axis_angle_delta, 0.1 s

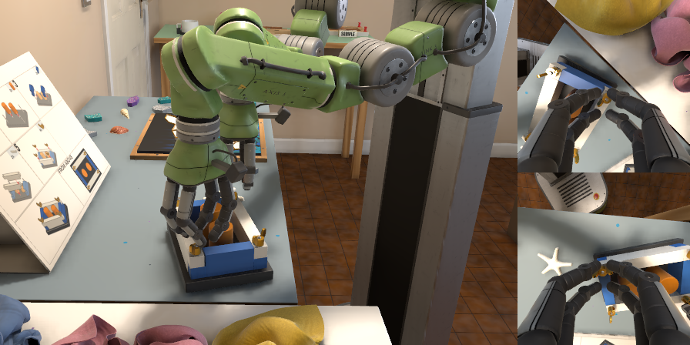R 441 50 98, 0 0 -100, 41 91 0, 7, tips 19 -11 146, 18 12 146, -18 12 147, -18 -11 146. L 575 178 96, 0 0 -100, 98 21 0, 7, tips 18 12 146, 18 -11 146, -18 -11 147, -18 11 146. Base. Camera 874 805 500, -49 -77 -40, -85 52 3

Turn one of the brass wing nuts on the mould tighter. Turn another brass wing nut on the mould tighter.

right position: 0.1 0.0 -0.1; rotation: 0.00 0.01 1.00 24.0; gripper: 0.6; thumb: 0.0 0.0 0.0; index: 0.0 0.0 0.0; middle: 0.0 0.0 0.0; ring: 0.0 0.0 0.0
left position: 0.0 0.0 0.0; gripper: 0.7; thumb: 0.0 0.0 0.0; index: 0.0 0.0 0.0; middle: 0.0 0.0 -0.1; ring: 0.0 0.0 0.0
base: 0.0 0.0 0.0
